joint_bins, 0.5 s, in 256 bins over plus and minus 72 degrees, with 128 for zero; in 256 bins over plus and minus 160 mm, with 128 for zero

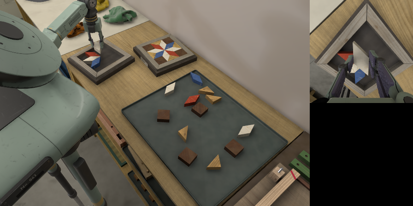R joints -73 104 82 67 80 103 -31, 712 374 95, 0 -1 -100, 56 -83 1, 38. Torso joints 610. Base. Camera -35 -512 882, 54 36 -76, 55 -83 -1

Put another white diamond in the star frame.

129 127 130 125 129 127 130 0 128 128 128 128
